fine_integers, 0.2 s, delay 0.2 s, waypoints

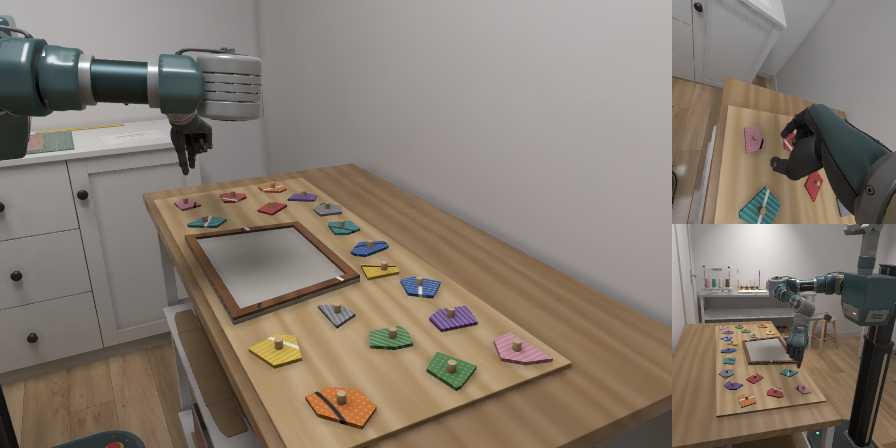R 396 165 117, 0 -1 -100, 48 88 -1, 21, tips 15 22 124, 15 72 126, 6 43 75, -10 40 66, -21 39 60. Base. Camera 169 -1063 460, 41 83 -38, 90 -44 -1
39585,16515,11736,-7732,-30431,140,2097,1492,2163,12442,1520,7195,12571,615,4324,7463,-962,4043,6632,-2132,3903,5972,0,0,0

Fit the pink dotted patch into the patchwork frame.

38269,20108,7075,-5479,-30909,12,2121,1531,2105,12476,1504,7230,12574,609,4367,7452,-1014,4050,6623,-2090,3839,5975,-80,-30,-6
